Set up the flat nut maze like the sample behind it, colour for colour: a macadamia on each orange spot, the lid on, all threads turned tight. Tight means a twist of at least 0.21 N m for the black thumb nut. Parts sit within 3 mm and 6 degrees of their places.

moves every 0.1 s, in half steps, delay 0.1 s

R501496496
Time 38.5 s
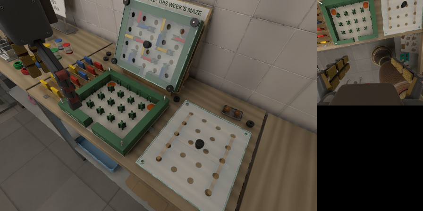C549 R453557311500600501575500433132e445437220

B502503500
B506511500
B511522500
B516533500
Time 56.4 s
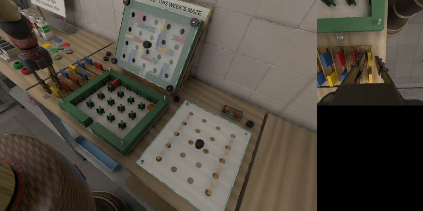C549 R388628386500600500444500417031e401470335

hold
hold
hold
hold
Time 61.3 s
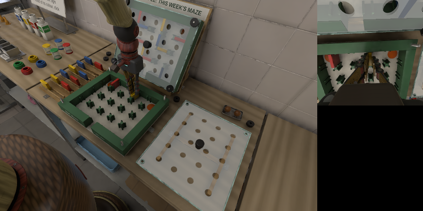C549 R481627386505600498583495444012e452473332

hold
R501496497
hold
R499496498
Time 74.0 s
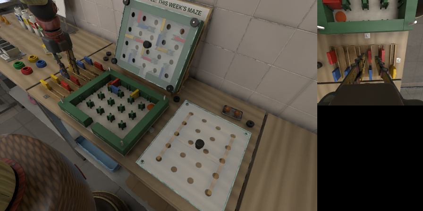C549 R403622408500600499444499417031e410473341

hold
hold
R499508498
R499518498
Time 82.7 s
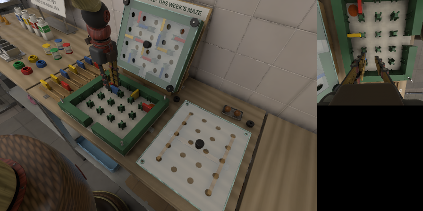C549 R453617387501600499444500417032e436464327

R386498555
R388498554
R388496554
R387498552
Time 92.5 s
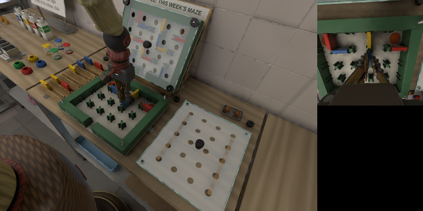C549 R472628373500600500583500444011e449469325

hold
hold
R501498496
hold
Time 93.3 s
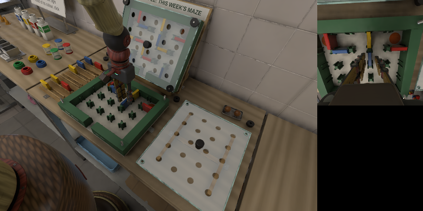C549 R472627373500600500583500444031e449469325

R472448516500508500500
R449454535500518500500
R422468555498532501500
R406480569500546500500
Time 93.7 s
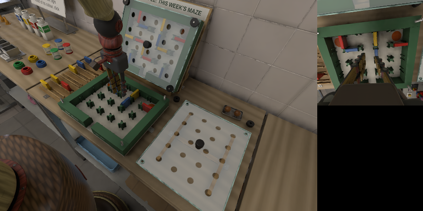C549 R465618378500600500577500437031e444464322

R399492574500558500500
R397496574500564500500
R396498572500568500500
R396496572501570502500
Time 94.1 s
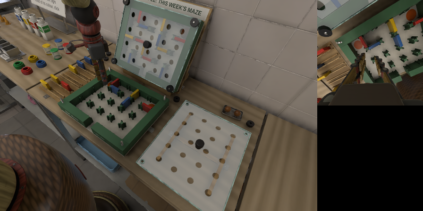C549 R443616394501600499544499410031e432465329

R396496572503572501500
R397498574503572501500
R396498572503572501500
R397498574503568501500
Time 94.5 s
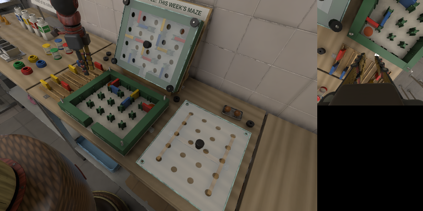C549 R421616410501600499494499400031e421470338

R400500571503562501500
R405502567501554502500
R418506556501542502500
R436512546503530501500
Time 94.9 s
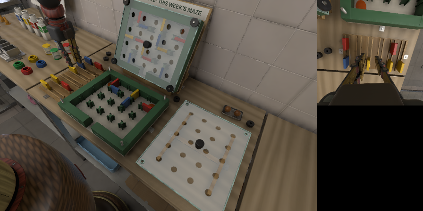C549 R400617425500600499453499412031e410478346

R461518527503516501500
R481518511503506501500
R494510502
R499502498
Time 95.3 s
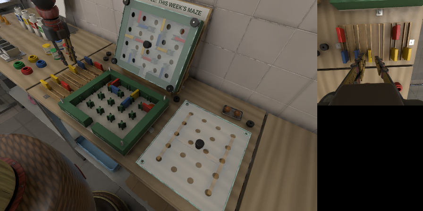C549 R392621430500600499444500417031e405484351

hold
hold
hold
R499508498
R499518498
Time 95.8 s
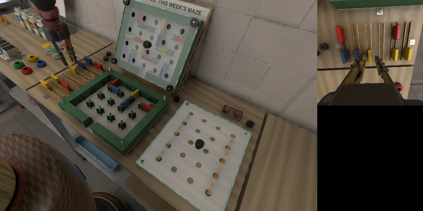C549 R392622430500600500444500417031e405485351

R501524496
R499522496
R501518496
R501510496
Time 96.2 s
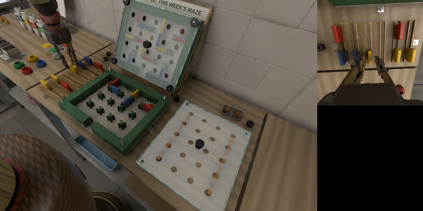C549 R392627431500600500444500417031e405488353

R501502497
hold
hold
hold
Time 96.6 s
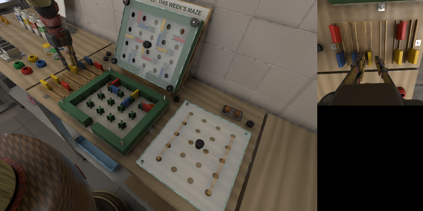C549 R392629430500600500444500417031e405489354

hold
hold
R499494498
hold
hold
hold
R501496496500500500477
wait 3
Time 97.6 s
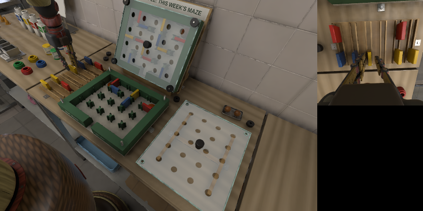C549 R392628430500600500444500417031e405489354

R499496498
hold
hold
hold
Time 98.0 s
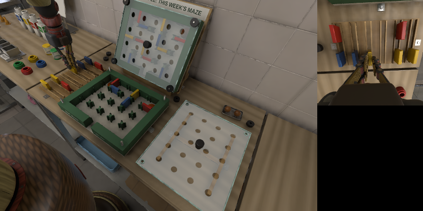C549 R392628431500600500444500417012e405489354

R501482497
R501460497500500500497
R504440494500500500497
R510432486500500500497
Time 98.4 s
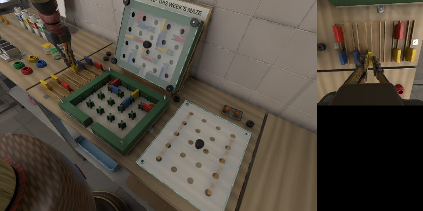C549 R392624431500600500444500417011e405487353

R523434475500500500497
R537446460500500500505
R553460445
R567472432
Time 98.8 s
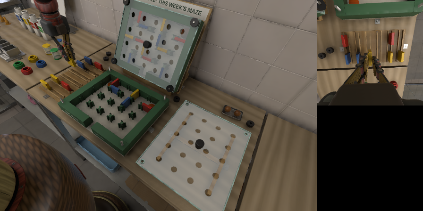C549 R398612424500600500444500417011e408477346

R580482419
R589492409
R592496406
R592498404
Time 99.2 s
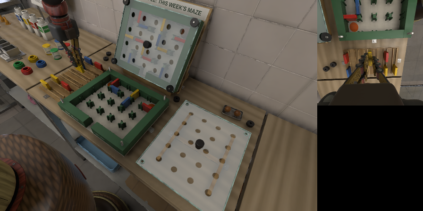C549 R416609408499600501444500417011e416467335

R584502413
R572506426
R553514445
R530520466
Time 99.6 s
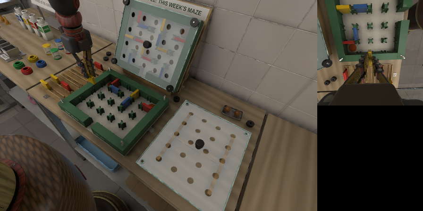C549 R432611391499600500444500417011e425461326

R515520482
hold
R501498497
hold
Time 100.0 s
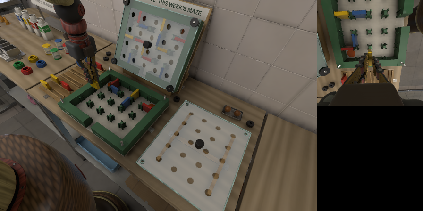C549 R435614388500600500444500417011e427462326

hold
hold
hold
hold
R497498499497500503500
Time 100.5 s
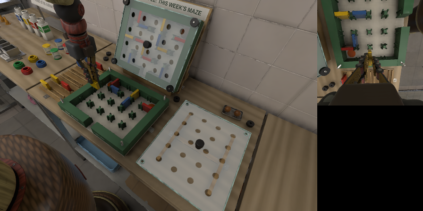C549 R435614388500600500444500417011e427462326

R496500499493500505500
R497504499495500504500
R499506498
R501508496
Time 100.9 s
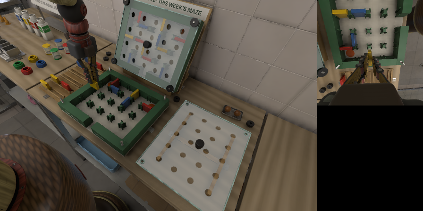C549 R435615389498600496444496417011e428464328

R501512496
R499514496
R497514499
R498514501
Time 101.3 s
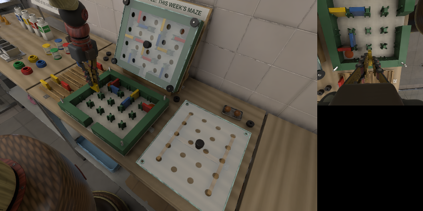C549 R435619388498600497444496417011e428465330

R497518499
R497524499
R499526498
R499524498
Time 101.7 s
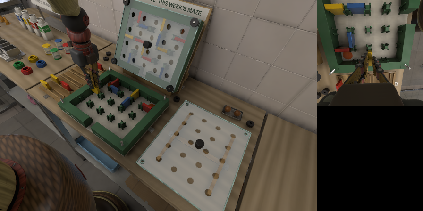C549 R435624389498600496444496417011e428468332

R499520498
hold
R499500498
hold
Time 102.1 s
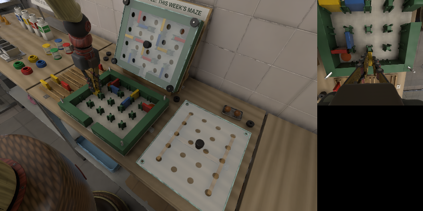C549 R435628389498600496444496417011e428471335

hold
R499496498500500500520
hold
hold
hold
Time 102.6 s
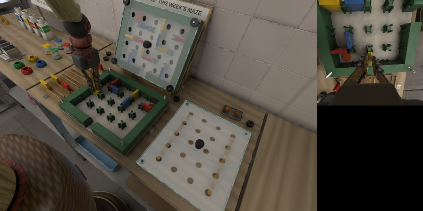C549 R435628389498600496444496417011e428471335

hold
hold
hold
hold
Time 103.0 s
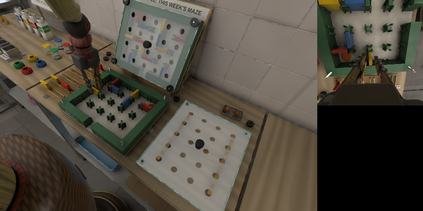C549 R434628389498600496444496417031e428471335

R499486496
R499470498
R494456500
R481456500
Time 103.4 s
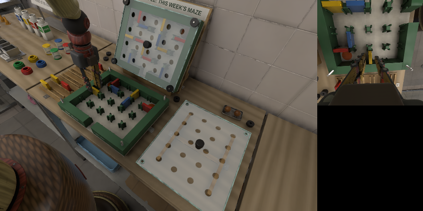C549 R434624389498600497444496417032e428469333

R463462504
R448472510
R431480514502500499500
R413486518
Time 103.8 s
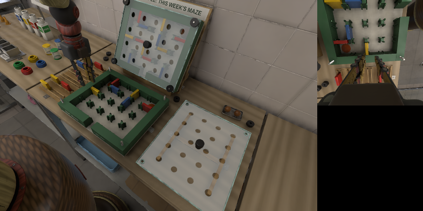C549 R426617391498600497444496417032e424465330

R402492517504500499500
R400498518504500499500
R410504517504500499500
R425510516
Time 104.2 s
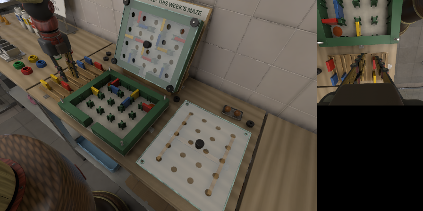C549 R405617395500600499444499417032e413465331

R448514508
R472518504
R489516498
R497506497
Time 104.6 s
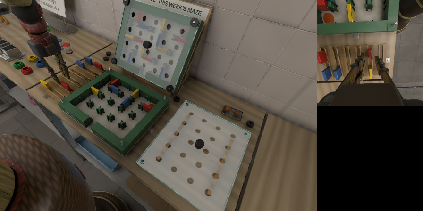C549 R395621397500600499444500417032e407469334

hold
hold
hold
hold
R501508497
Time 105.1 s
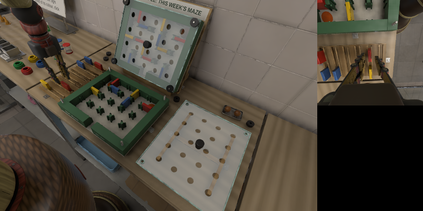C549 R395621397500600500444500417032e406469334

R501518497
R501526497
R499524498
R499516496
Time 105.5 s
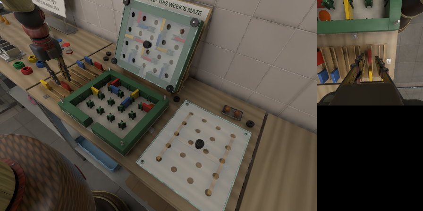C549 R395625397500600499444499417032e406472337

R501510496
hold
hold
hold
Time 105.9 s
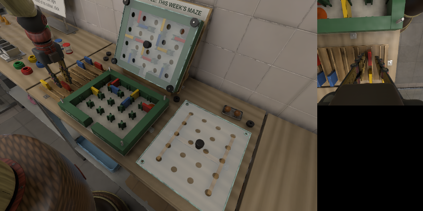C549 R395628397500600499444499417032e406474338

hold
R499496498500500500476
hold
hold
hold
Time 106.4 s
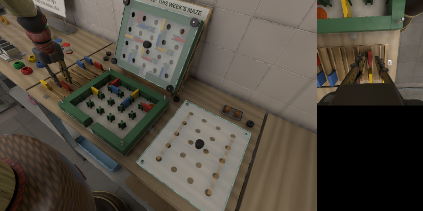C549 R395628397500600499444499417032e406474338

hold
hold
hold
hold
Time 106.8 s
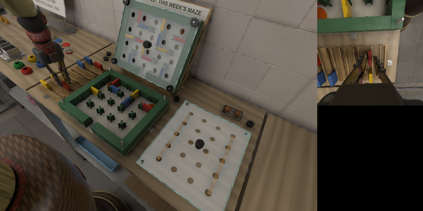C549 R395628397500600499444499417017e406474338

hold
hold
R501494497
R501474497502500499505
